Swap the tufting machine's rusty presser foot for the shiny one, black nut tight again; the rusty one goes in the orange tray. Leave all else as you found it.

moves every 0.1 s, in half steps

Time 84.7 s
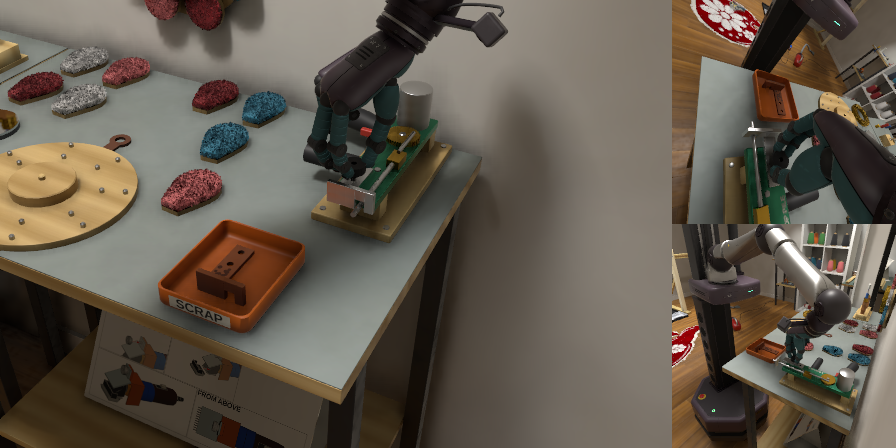C537 R506605425500600500413500451018t515530624i524562625m506564625r490543556l478542551e459524398

R496500498500556500500
R496498498500596500500e525468465
R499498498500626500500
R497498499500638500500
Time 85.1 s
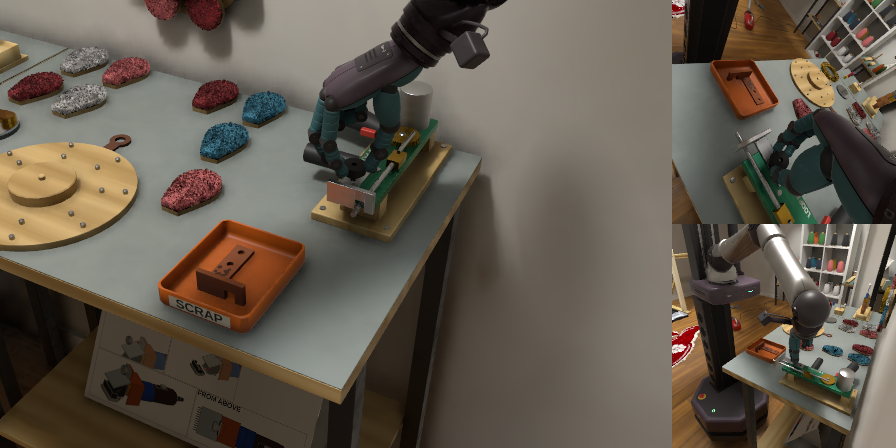C537 R506605425500600500400500502018t515530624i524562625m506564625r490543556l478542551e462519393

R497498499501642502500
R497498499503640501500
R498498501502640499500
R498498501500640500500
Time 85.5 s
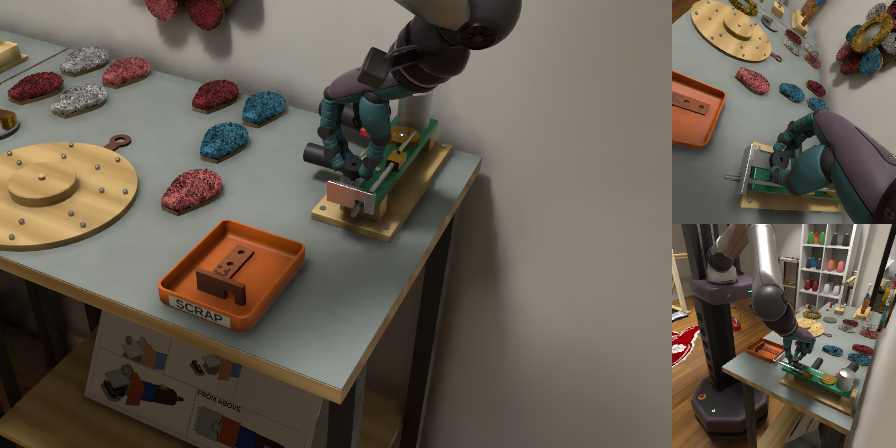C537 R506605425500600500434500575018t515530625i524562625m506564625r490543556l478542551e459506388

R500498500500640500500e440420484
R500498500500640500500
R500498500500640500500
R500498500499640498500
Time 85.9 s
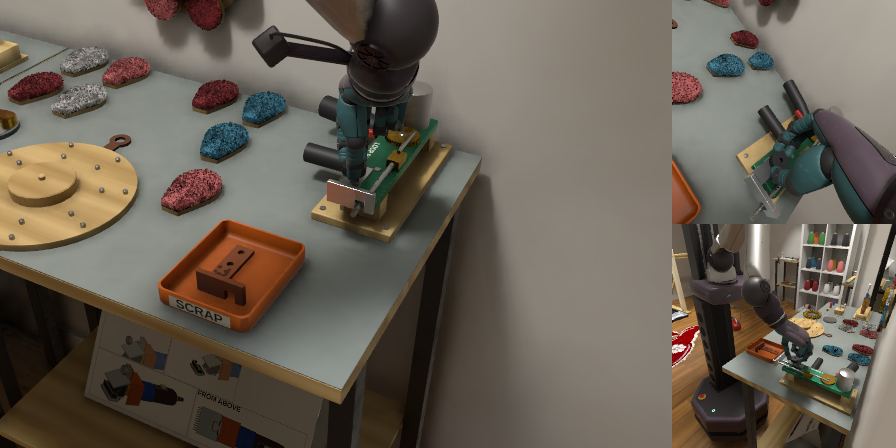C537 R506605425499600500510500599018t515530625i524561625m506563625r490543556l478542551e448493386

R500498500499640498500
R499498498499634498500
R501498497499606498500
R501498497499572498500
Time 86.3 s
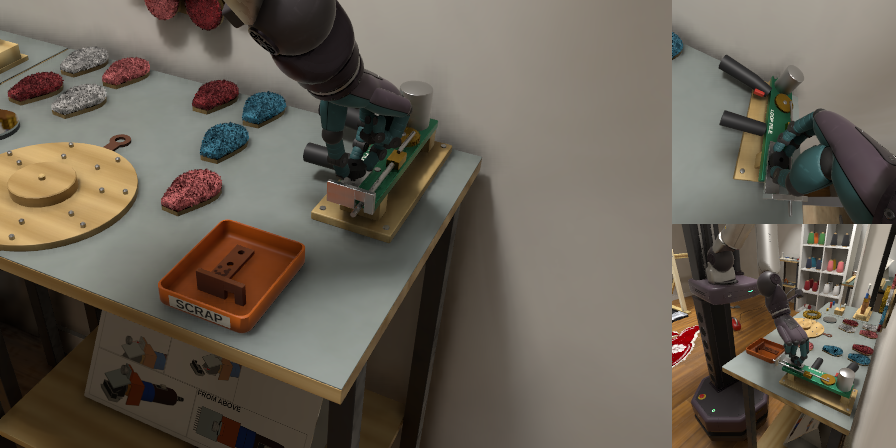C537 R506605425499600500574500568018t515530624i524562625m506564625r490543556l478542551e434487387

R501498497499546498500
R501500497499536498500e502492489
R500502496499534498500e542480454
R501500497499534498500e559478439
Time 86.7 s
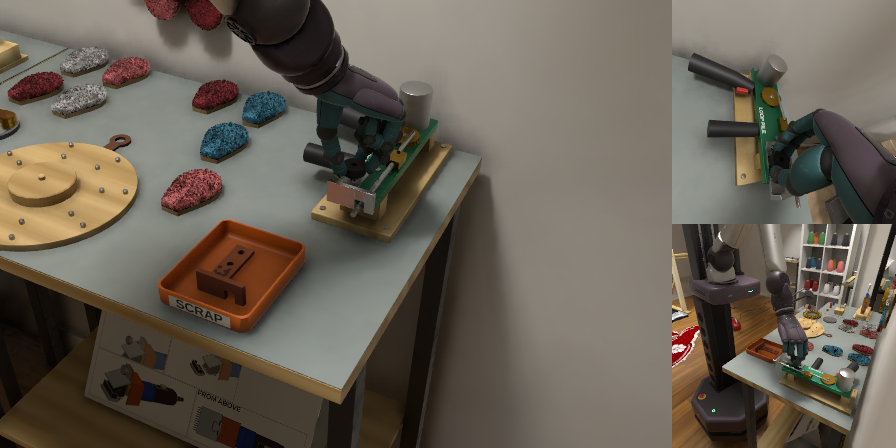C537 R506605425500600500587500549018t515531624i524562625m506564625r490543556l478542551e434485385

R501498497499534498500
R502498499500538500500
R503498498500564500500
R503498498500598500500
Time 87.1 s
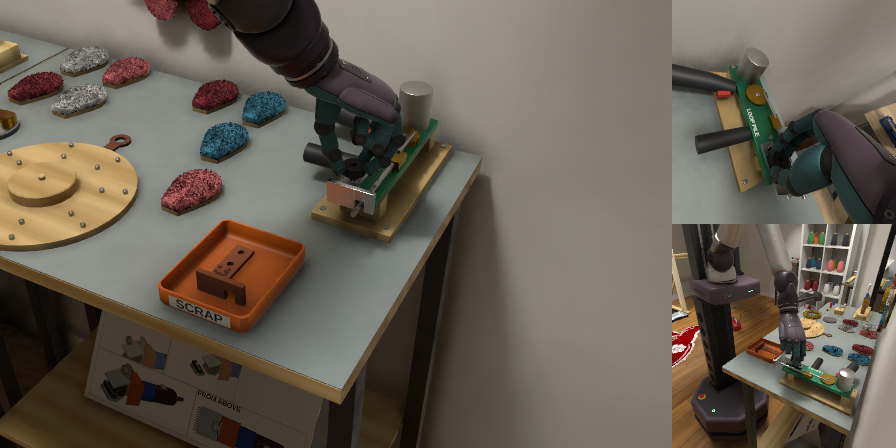C537 R506605425500600500597500523018t515530624i524561625m506563625r490543556l478542551e440483379

R502498496500626500500
R501500497500638500500e511550552
R500500496500640500500
R500500496500640500500
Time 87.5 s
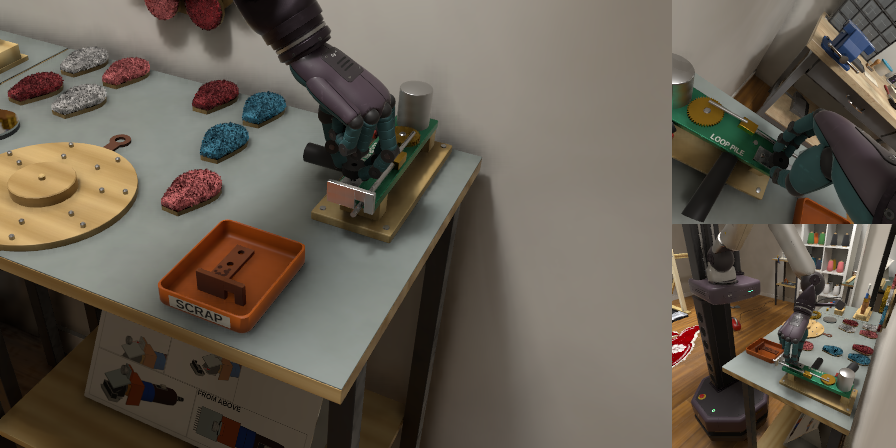C537 R506605425501600500585500447018t515530624i524561625m506563625r490543556l478542551e441490387

R500500496499640503500
R500500496499642503500e551592543
R500500496501642502500
R498500497500642500500
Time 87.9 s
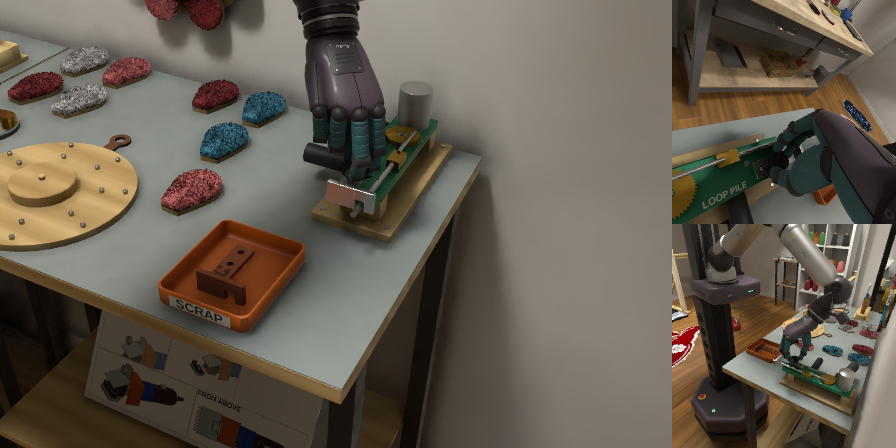C537 R506605425501600500518500402018t515530624i524561625m506563625r490543556l478542551e448503395

R499500498500640500500
R499500498501634502500
R499498498501598502500
R499498498501554502500
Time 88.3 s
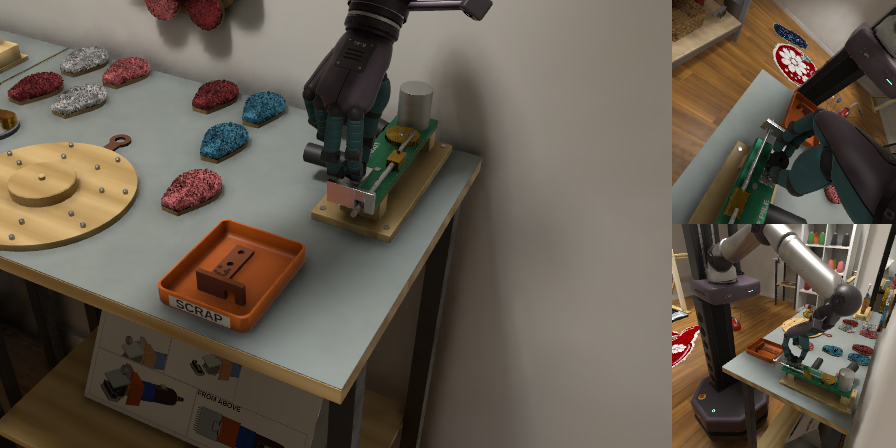C537 R506605425501600500450500413018t515530624i524561625m506563625r490543556l478542551e459517395

hold
hold
hold
R499498498500490500500t501515496i498495499m500492497e503502498
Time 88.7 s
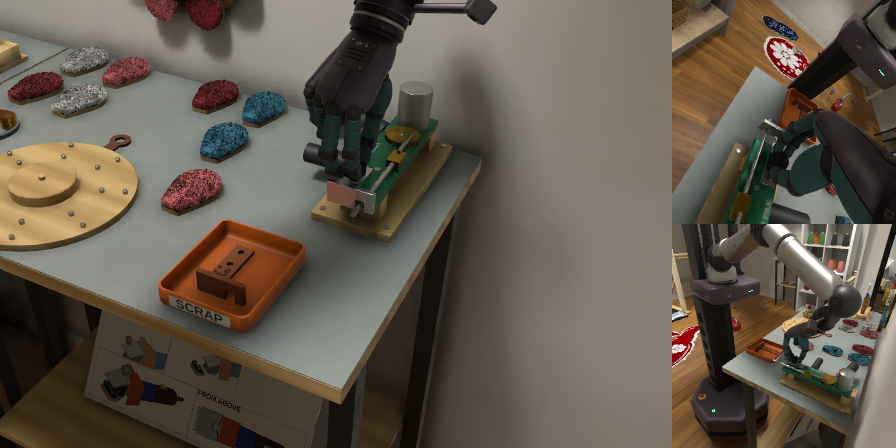C537 R506605425500600500447500415018t515530624i524561625m506563625r490543556l478542551e460518394

R499498498501474502500t500506499i499498500m500497499
R499498498501436502500t500499500i500501500m500501500
R499498498500400500500t500497500i501503500m500503500
R497498499501374497500t500496500i501505500m500505500
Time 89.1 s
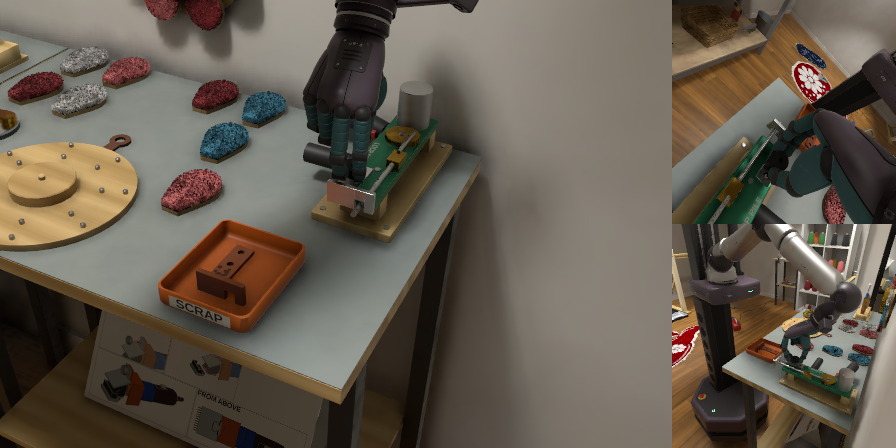C537 R506605425500600500482500402023t516527625i524564626m506565625r490543556l478542551e457514395

R497498499499362498500t499496500i500506500m500506500r500499502l500499501
R499496498499360498500m500503500r500498506l501498505e436408481
R501496497499358498500t499499500r500499504l500499504
R501496497500358500500r500499507l500499503
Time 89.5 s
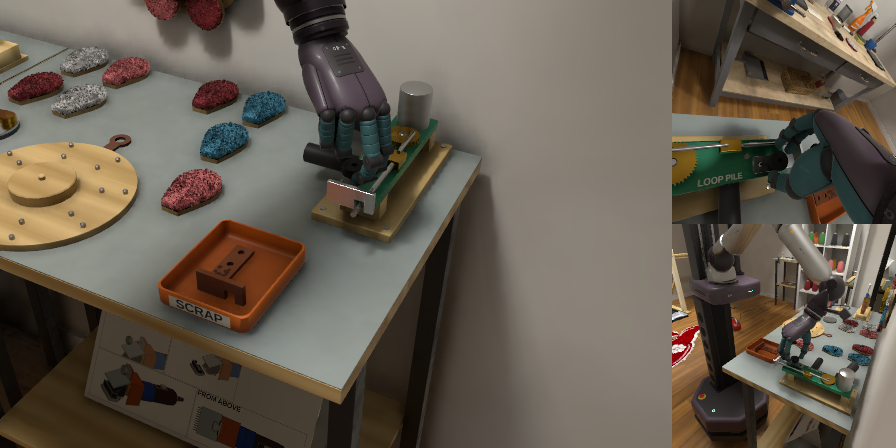C537 R506605425500600500559500419031t515524625i524569626m506569625r490541560l478540555e446499393

R499496498500358500500m501500500l500500502
R499498498500358500500r500499505e474430443
R500498500502360499500r500500502l500500502
R499498498502360499500
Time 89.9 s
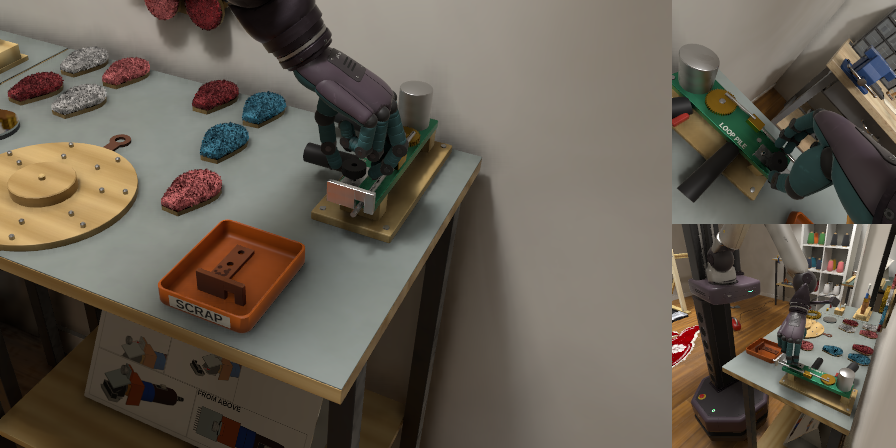C537 R507605425500600500599500488031t515524625i524569626m507569625r490540566l478540557e440487384

R497498499502364499500l500500502
R493500497500388500500
R494502494501416502500e463504531
R495500496501440502500e452518552
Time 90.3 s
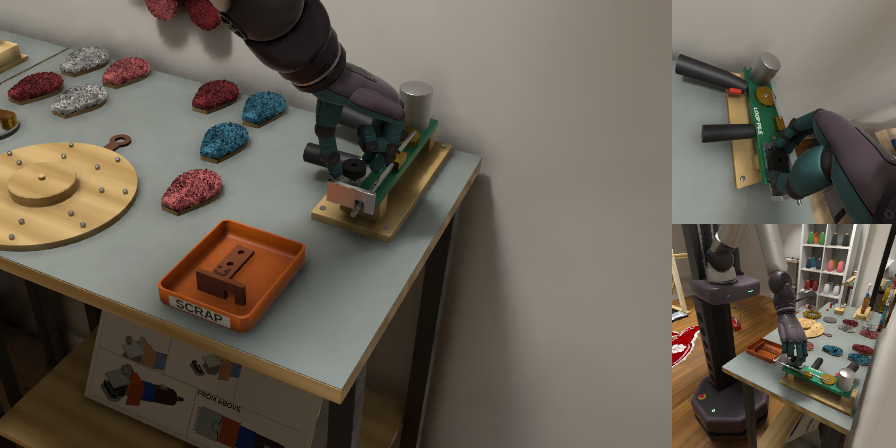C537 R506605425500600500588500548031t515524625i524569626m507569625r490540566l478540559e438483381

R498496497500448500500
R499494498502450499500l501499501
R502496496502440499500
R503498498502414499500
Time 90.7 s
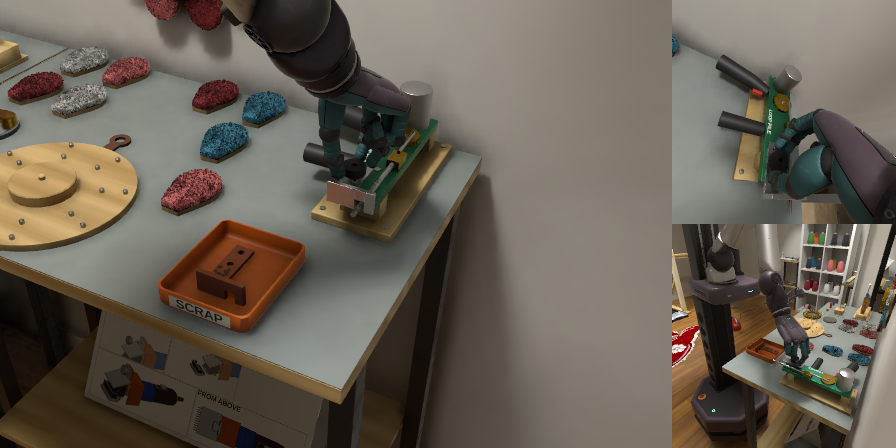C537 R506605425500600500568500574031t515524625i524569626m507569625r490540566l479539560e434486386

R502500499500386500500
R501498497500370500500
R500498496501362502500
R498498494501362502500
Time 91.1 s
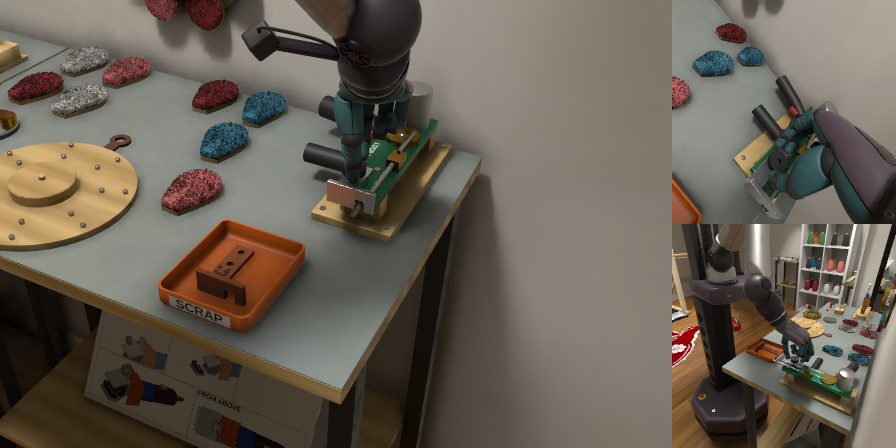C537 R506605426501600500499500600031t515524625i524569626m507569625r490540566l479539560e446491384

R500500496501360502500
R500500496501360502500
R500500496500360500500
R498500497500362500500
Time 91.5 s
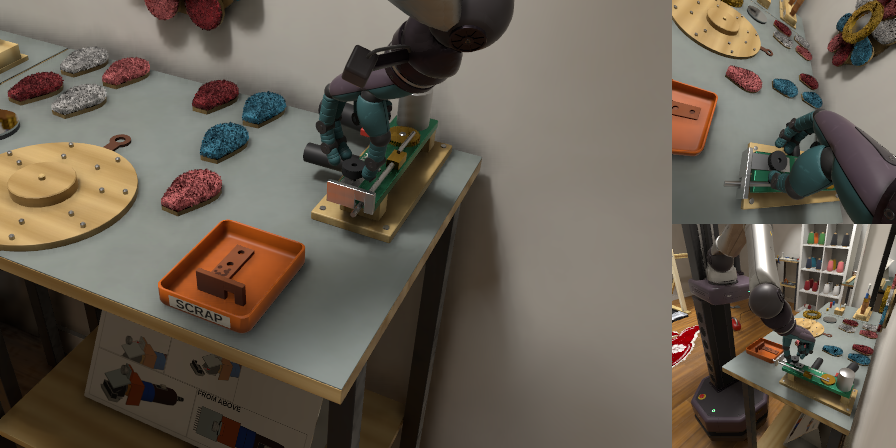C537 R506605425501600500426500568031t515524625i524569626m507569625r490540566l479539560e458503386

R499500498500362500500
R499500498498362501500
R499500498498362501500
R499500498498362501500
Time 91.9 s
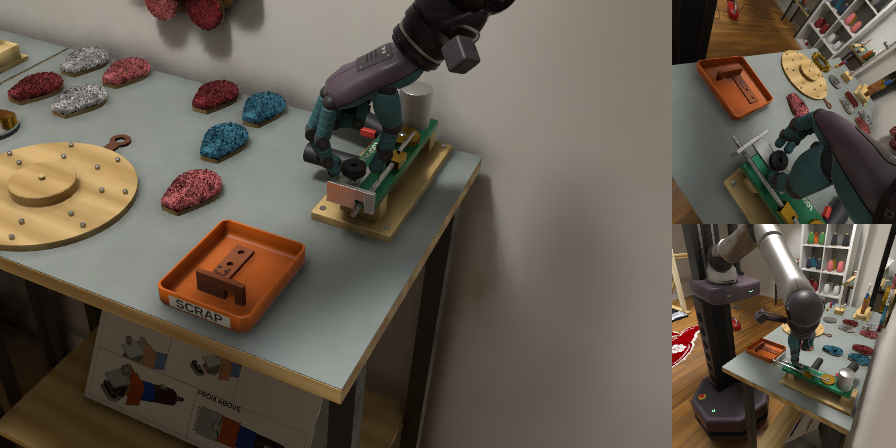C537 R506605425501600500400501493031t515524625i524569626m507569625r490540566l479539560e462517392

R499498498498378501500
R498498501498420501500
R497498499500462500500
hold
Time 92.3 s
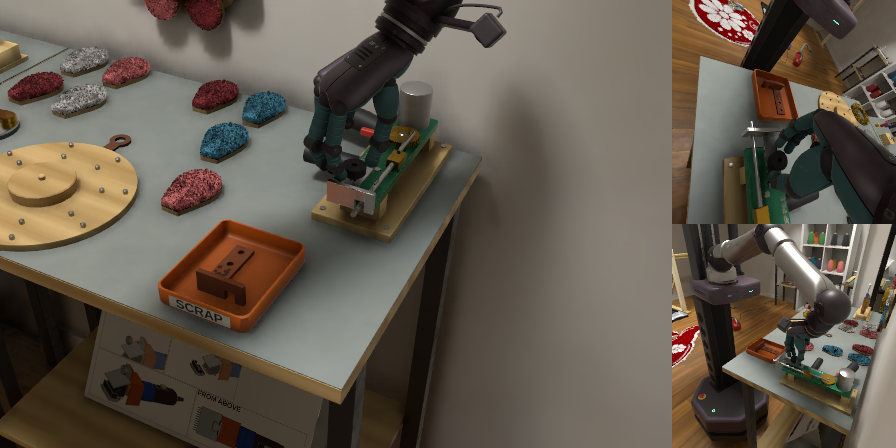C537 R506605425500600500414500450031t515524625i524569626m507569625r490540566l479539560e460523397

hold
hold
R499500498500504500500t500506500i500495500m500496500
R499500498500510500500t500507500i500494500m500495500
R501500497500516500500t500507500i500494500m500495500
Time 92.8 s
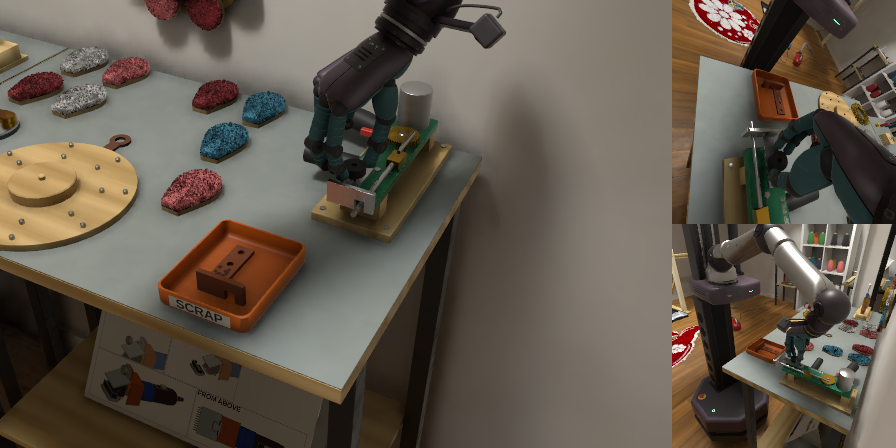C537 R506605425500600500413500451024t515527625i524566626m507566625r490540566l479539560e460523397

R501500497500526500500t500501499i500494500m500495500
R499500498500560500500i500494500m500495500
R499500498500596500500t501507498i499497499m500498499
R499500498500626500500t502515497i498496498m499496498r500500498l500501498
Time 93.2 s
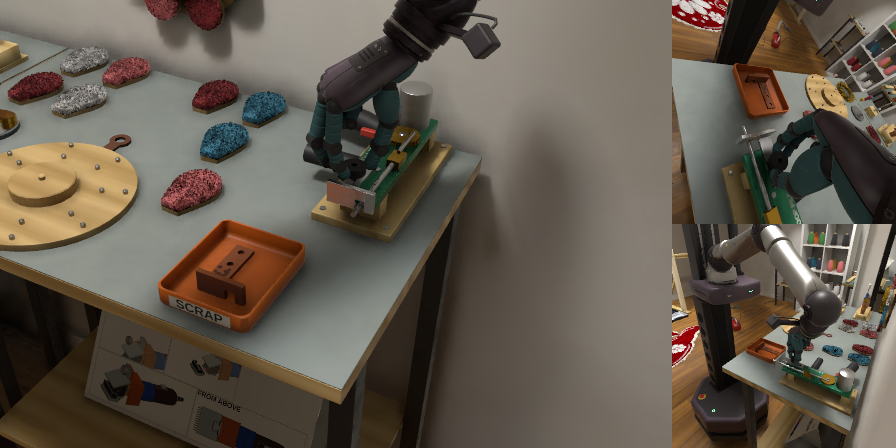C537 R506605425500600500402500479020t514527624i525561626m507563626r490540566l479539560e462521394

R501498497502636499500t503521494i498494497m499493496r500500497l501500497
R499498498503638501500t502515496i499494498m499494497l501500497
R497498499503638501500r500500497l501500497
R498498501501638502500r500500497
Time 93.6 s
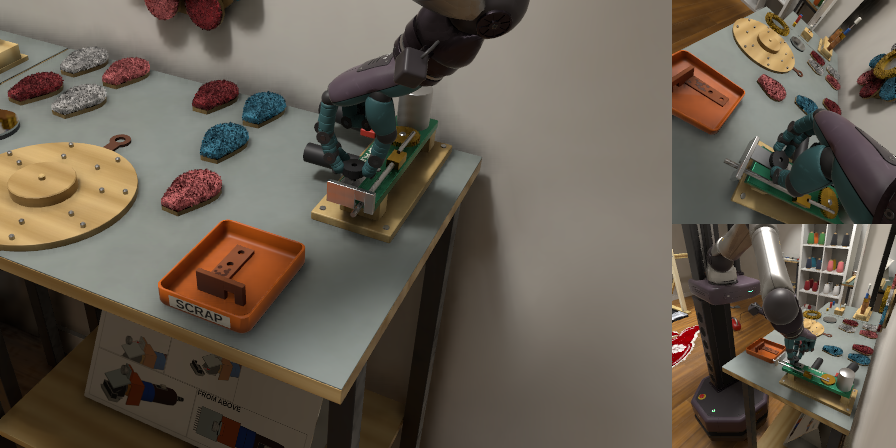C537 R506606425500600500417500555018t514530624i524562625m506564625r490540563l479539556e460509389

R498498501500640500500r500500497l500500498
R498498501500638500500t502516496i498493498m500493498r500500497l500500498
R500498500500638500500t502518495i498492497m500492497l500500498e430426490
R500498500500638500500t502519494r500501497l500501498
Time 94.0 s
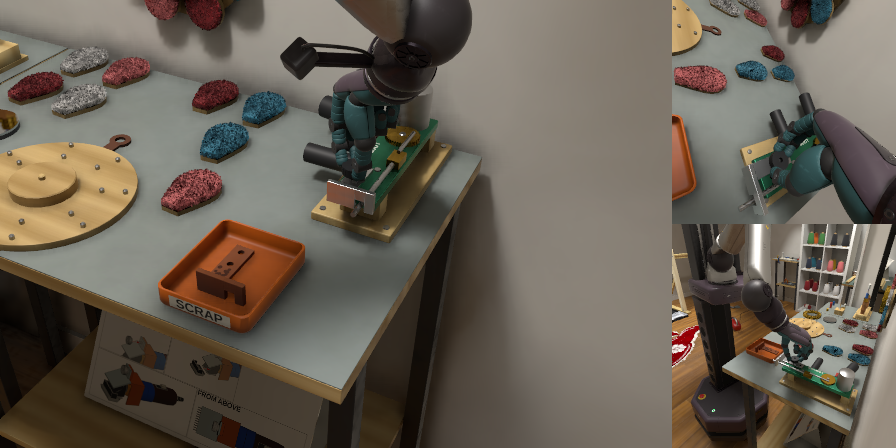C537 R506605425499600500483500599018t514529625i524562625m506563625r491540559l479539553e450496387

R500498500499638498500
R499498498499638498500l500501499
R499498498499634498500r499501499l500501499
R501498497499610498500
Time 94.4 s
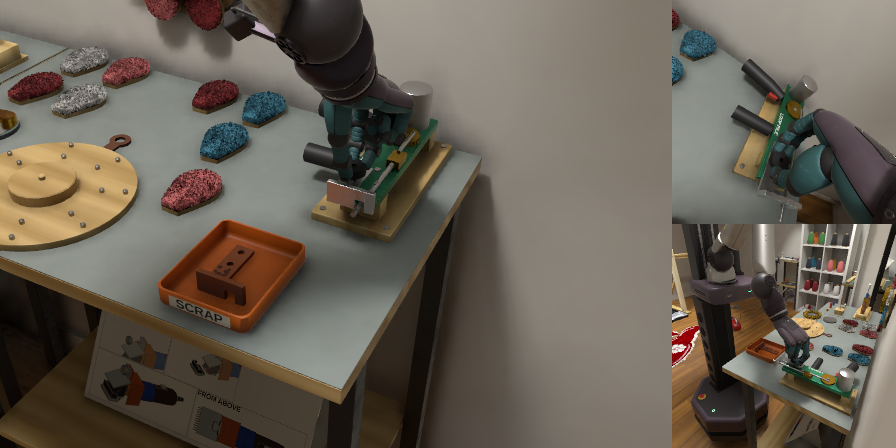C537 R506605425499600500560500580018t514530624i524562625m506564625r490541557l479541552e436487387

R499498498499582498500
R502500499499562498500t502518495m499491497r500501499l500501499e512482474
R502498499499554498500e540478451
R503498498499552498500e545484455
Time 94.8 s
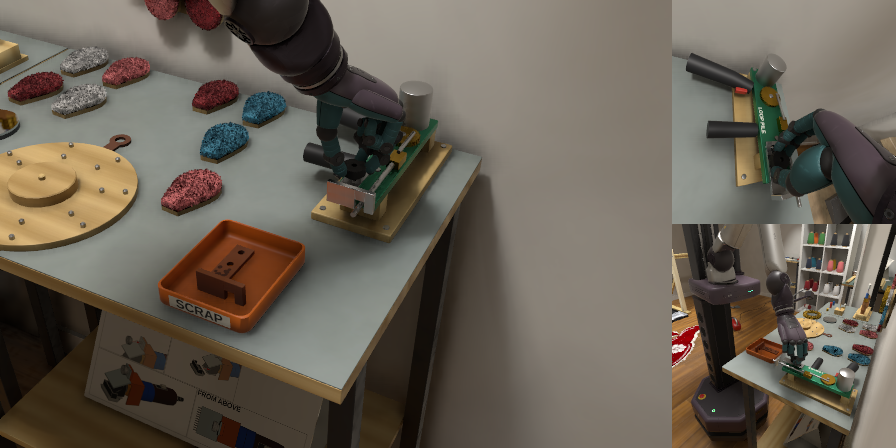C537 R506606425500600500588500547018t514530624i524562625m506564625r490542556l478542551e435484384

R503498498500572500500
R503498498500600500500
R502498496500624500500e509532532
R500498496500634500500
